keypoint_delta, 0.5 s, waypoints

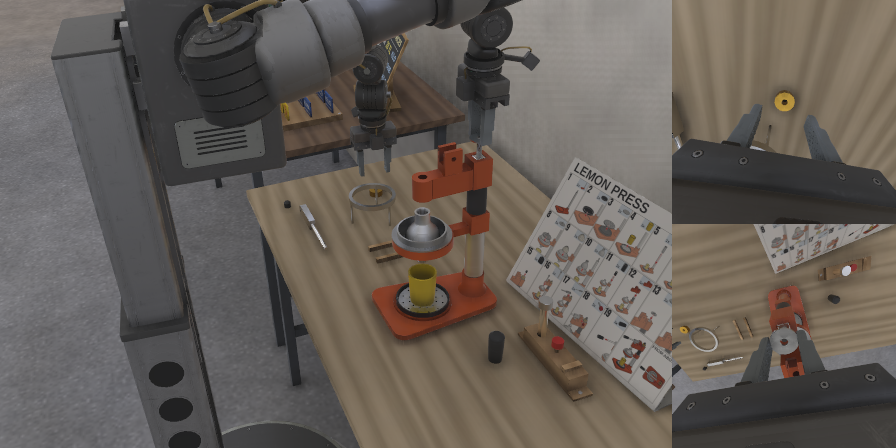R 229 591 1190, 0 100 0, 31 0 -95, 34. L 43 896 1633, 0 100 0, 98 0 22, 58. Base. Camera 973, -4 54 84, 100 6 0

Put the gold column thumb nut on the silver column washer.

R501507500511499468490499533 L500500500500500500500500500 B500500500
